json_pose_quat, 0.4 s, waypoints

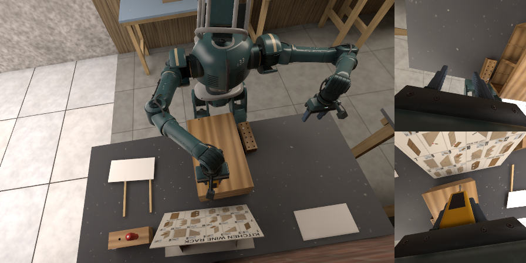R 587 -145 325, 3 -1 -100, 0 -100 1, 42. L 376 333 315, 1 -2 -100, 1 -100 2, 58. Base. Camera 795 -168 1105, -49 -1 -87, 13 99 -8
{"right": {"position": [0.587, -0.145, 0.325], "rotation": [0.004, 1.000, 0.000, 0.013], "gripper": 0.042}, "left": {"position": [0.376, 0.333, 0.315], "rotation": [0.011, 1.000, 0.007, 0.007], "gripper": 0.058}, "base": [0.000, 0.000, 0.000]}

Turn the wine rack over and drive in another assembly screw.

{"right": {"position": [0.589, -0.146, 0.305], "rotation": [0.002, 1.000, -0.002, 0.004], "gripper": 0.032}, "left": {"position": [0.378, 0.333, 0.313], "rotation": [0.013, 1.000, 0.009, 0.005]}, "base": [0.000, 0.000, -0.001]}
